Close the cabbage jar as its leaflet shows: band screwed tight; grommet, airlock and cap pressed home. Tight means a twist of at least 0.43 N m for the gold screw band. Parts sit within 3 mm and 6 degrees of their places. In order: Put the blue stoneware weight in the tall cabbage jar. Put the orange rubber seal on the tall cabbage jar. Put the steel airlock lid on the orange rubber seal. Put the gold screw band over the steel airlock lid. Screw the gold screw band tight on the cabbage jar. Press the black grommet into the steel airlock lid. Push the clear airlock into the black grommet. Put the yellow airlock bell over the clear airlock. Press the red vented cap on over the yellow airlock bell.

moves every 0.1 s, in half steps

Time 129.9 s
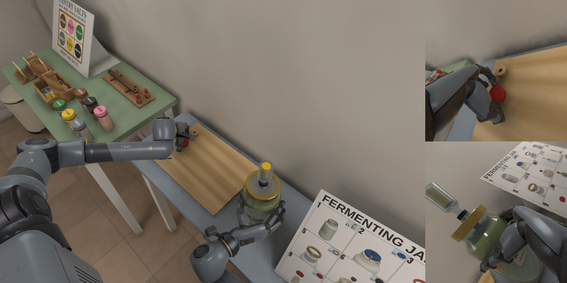C551 R523682339527508596596499473096t517488622i529608623m506606625r482605621e536640243 L458710422500600499490499401022t516480608i526428609m506455564r487458557e377641356

Ri504481505m502481501r493489502 L500492500
Ri504481505m502481501r493489502 L501480498
Ri504481505m502481501r493489502 L504466495
Ri504481505m502481501r493489502 L509452492
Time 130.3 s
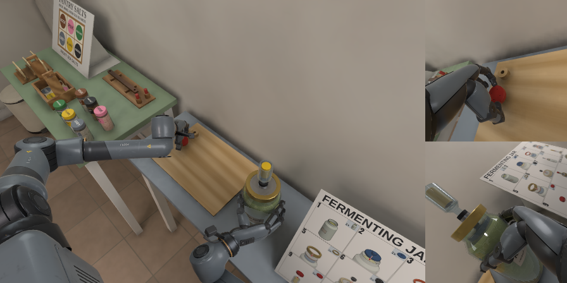C551 R523682339527508596596499473096t517488622i529608623m506606625r482605621e536640243 L458706422500600500490500401022t516480608i526428609m506455564r487458557e376639356

Ri504481505m502481501r493489502 L524436474500504500500
Rt498529502i504481505m502481501r493489502 L541422454497508500500t503490497r500499499
Ri504481505m502481501r493489503 L550418440497508500500
Ri504481505m502481501r493489503 L555418434499508502500e517480517
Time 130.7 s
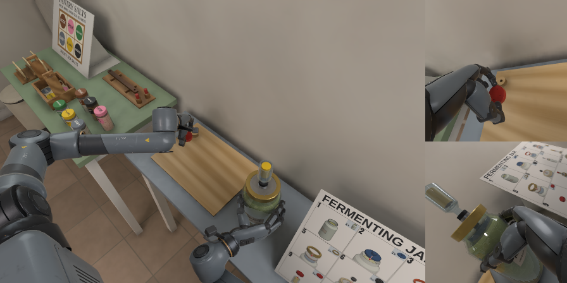C551 R523682339527508596596499473096t517488622i529608623m506606625r482605621e536640243 L466690413500600499485499401022t516480608i526428609m506455563r486457556e376635358

Ri504481505m502481501r493489502 L559418432497510503500
Ri504481505m502481501r493490502 L559418432496510502500
Ri504481505m502481501r493490502 L560418430497510500500
Ri504481505m502481501r493489502 L560418430497510500500
